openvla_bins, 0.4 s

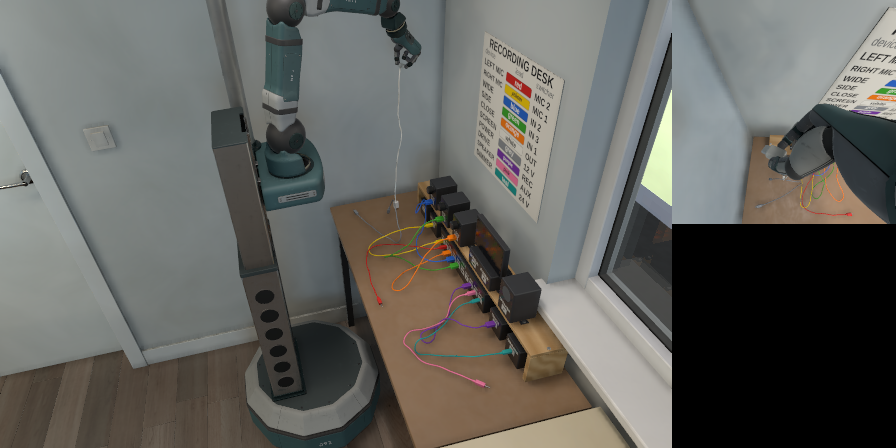R 221 -536 1677, -19 40 89, 93 36 4, 7, tips 15 33 124, 15 63 126, 7 45 63. Base. Camera 1219, -9 -79 -60

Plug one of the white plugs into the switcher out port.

128 119 121 126 127 128 0 128 128 128 128 128 128 128 128 128 128 128 128
